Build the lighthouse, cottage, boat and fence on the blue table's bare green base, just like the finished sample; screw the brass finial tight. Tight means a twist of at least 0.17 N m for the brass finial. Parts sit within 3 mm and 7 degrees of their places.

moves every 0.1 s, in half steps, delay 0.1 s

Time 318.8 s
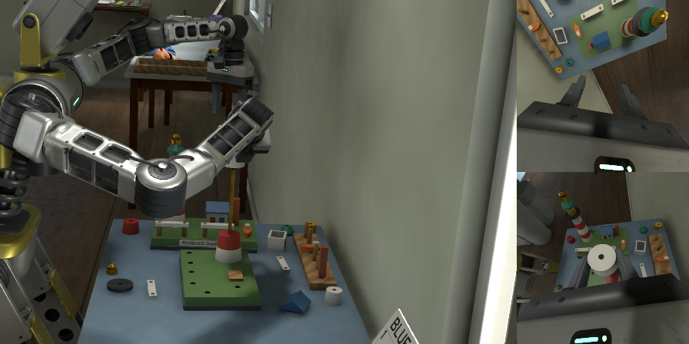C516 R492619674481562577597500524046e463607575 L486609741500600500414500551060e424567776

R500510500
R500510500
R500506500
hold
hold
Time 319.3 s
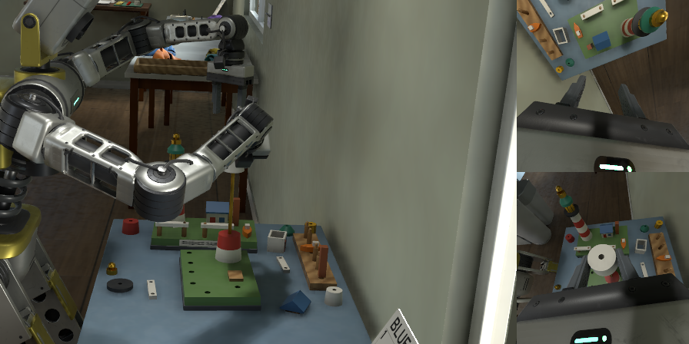C516 R492622674481562577597500524046e463608575 L486609741500600500414500551060e424567776

R500516500
R500534500
R500556500
R500570500
R500582500
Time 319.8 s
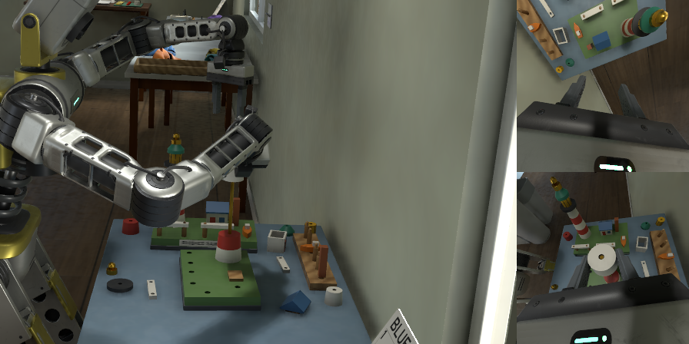C516 R492629674481562577597500524046e462612575 L486609741500600500414500551060e424567776

R500586500
R500584500
R500580500
R500564500
R500546500
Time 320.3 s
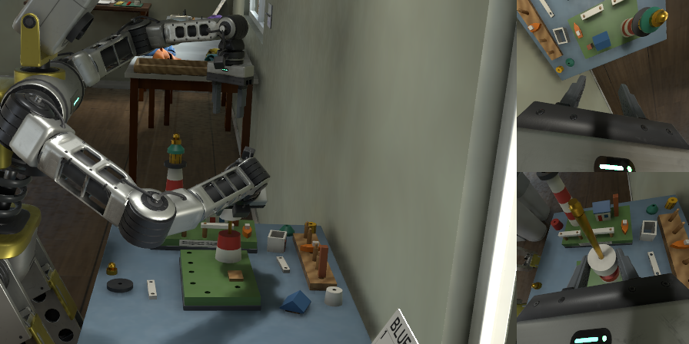C516 R492652674481561577597500524046e458622575 L486609741500600500414500551060e424567776

R500532500
R500524500
hold
hold
hold
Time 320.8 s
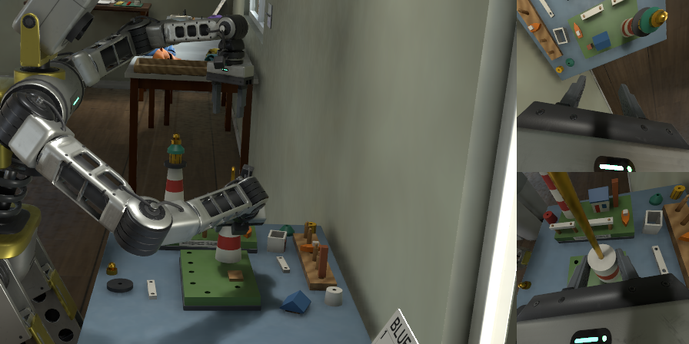C516 R492659674481561577597500524046e456625577 L486608741500600500414500551060e424567776

R499506499500500500518 L487514499499494501504
R500504497 L472530498494488503500
R504494484 L455546498490484504500
R509474470500502500500 L442556497487480507500
R510466457500510500500 L432564499485476507500
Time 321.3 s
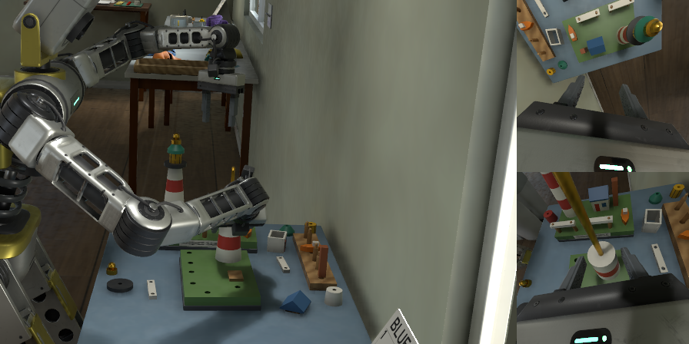C516 R492659672481561577597500524064e456625576 L478616741498600495409500542064e419571779

R513464449500518500500 L426566502483474506500
R516464440499526499500 L424564505482474505500
R517464433500532500500 L424562505482476505500
R514466428499536501500 L424562505482476505500
R513470426499536501500 L424562502480476503500
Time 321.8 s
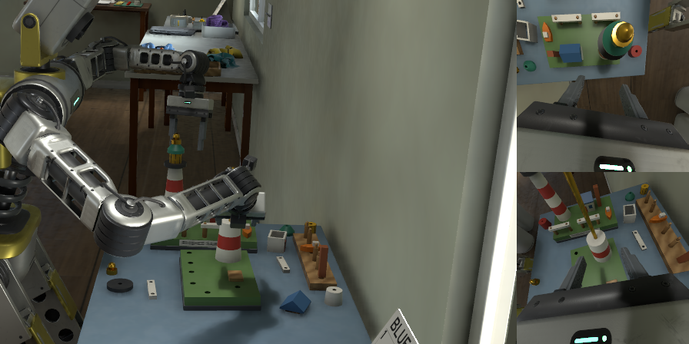C516 R496649656499562579600500501064e450620561 L458634742496597478402500519064e399583787

R514470425500536500500 L425562497480478503500
R512472421500536500500 L428564492479478502500e402536489
R511474419499536501500 L435568482479478502500e409534485
R511474419499536501500 L443572470479478499500
R512474418500536500500 L452574460479478499500
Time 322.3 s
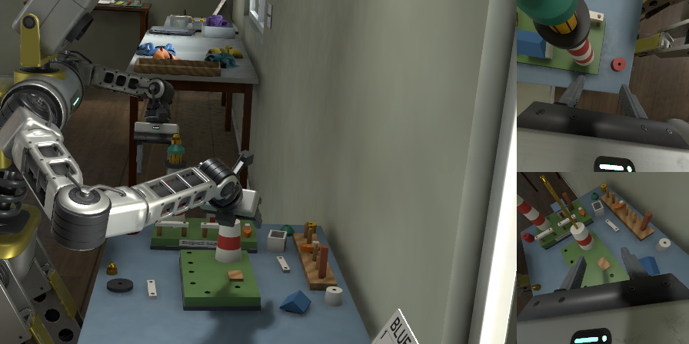C516 R499642636524563574595500470064e436611544 L440650740500592460400500500064e373594787

R512474415500536500500 L461572451477480498500
R511474413499536501500 L471568447479482496500e487482499
R509474412499536501500 L478562448480482498500e516474507
R511472411500536500500 L485546458484486499500e526478511
R509474409499536501500 L491530472490490496500e523486508
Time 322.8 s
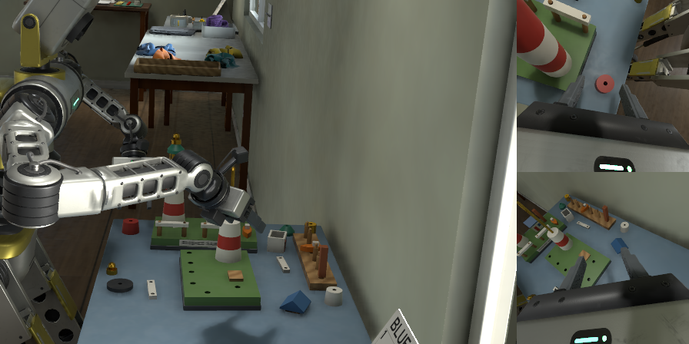C516 R502633610549563560577500436064e420599533 L429671725512581442402499479064e366592785

R508474408499536501500 L495516487e516492504
R509472406499536499500 L500504497e509494503
R506472409500534500500 L501500499500500500500
R507476415499532501500 L500500500
R506482433499524501500
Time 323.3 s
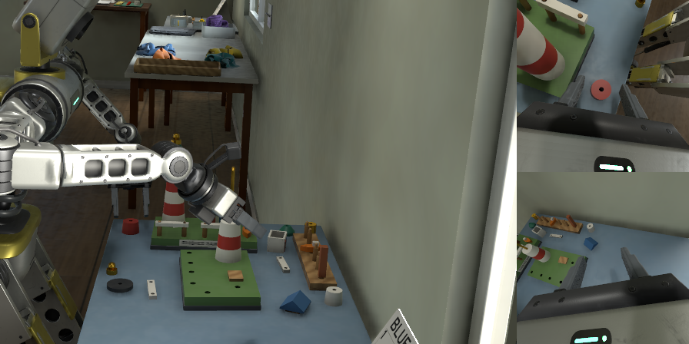C516 R504627587565564542554500416064e405587529 L429674723515579440403500476064e370589786

R505486455500516500500
R504492476500510500500
R500498492
hold
hold
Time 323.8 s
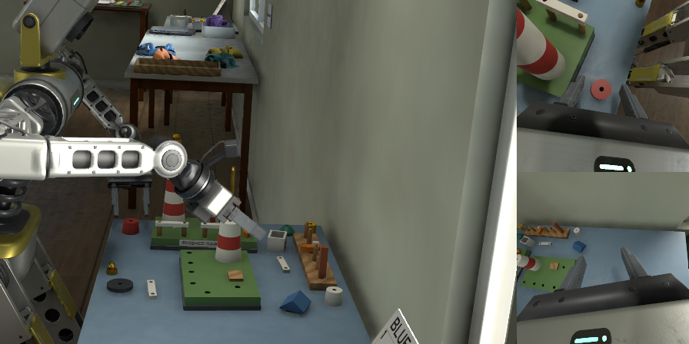C516 R504623576570564532541500409064e401583529 L429674723515579440403500476064e369589786

hold
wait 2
L500518500
L500536500
L500540500
L499536501
